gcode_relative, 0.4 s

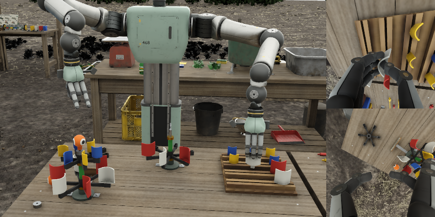R 553 -289 1132, -1 -1 -100, 81 59 -1, 36, tips 0 -27 129, 23 99 133, 0 26 131, -23 102 129. L 594 418 954, 19 1 -98, -97 16 -18, 0, tips 0 6 144, 23 -1 144, 0 -9 148, -23 -3 145. Base. Camera 1872 167 1550, -95 -7 -31, -8 100 1

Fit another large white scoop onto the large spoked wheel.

T1 G91 G1 X0.4 Y-0.7 Z-0.4
T2 G91 G1 X-2.4 Y-71.7 Z15.4 A2.0 B5.4 C-35.6 S0.6
T2 M100 (thumb) 0.0 0.0 1.2
T2 M100 (middle) 0.0 2.6 -0.7
